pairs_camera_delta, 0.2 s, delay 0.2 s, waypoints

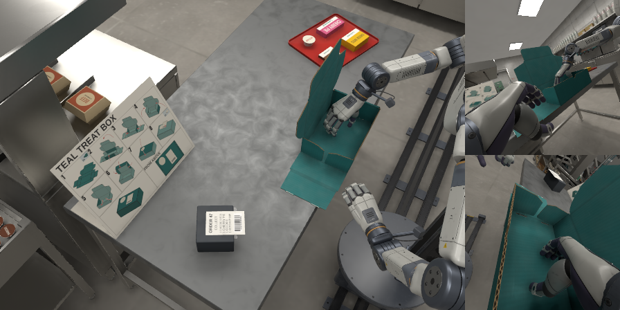R 396 -96 1486, 0 58 81, -86 42 -30, 63, tips 15 7 124, 21 83 125, 4 86 125, -12 88 122, -27 91 109. L 398 132 1273, 1 -19 98, 38 91 17, 47, tips 15 -16 124, 21 -78 125, 4 -78 125, -12 -78 122, -28 -81 109. Base. Camera 2010, 0 -58 -81

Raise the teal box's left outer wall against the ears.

R: position x=+1 y=+3 z=+5 rotation rx=-0.1 ry=+0.1 rz=-0.1 grip=+1 thumb thumb_x=+0 thumb_y=+1 thumb_z=+0 index index_x=+0 index_y=+4 index_z=+0 middle middle_x=+0 middle_y=+1 middle_z=+0 ring ring_x=+0 ring_y=-1 ring_z=+0 little little_x=+0 little_y=-1 little_z=+0 | L: position x=-1 y=+0 z=+1 rotation rx=+0.0 ry=+0.3 rz=+0.3 grip=+6 thumb thumb_x=+2 thumb_y=-20 thumb_z=+0 index index_x=+0 index_y=-24 index_z=-2 middle middle_x=+0 middle_y=-32 middle_z=-1 ring ring_x=-1 ring_y=-31 ring_z=-3 little little_x=+1 little_y=-17 little_z=-4 | base forward=+0 left=+1 turn_left=+0.0
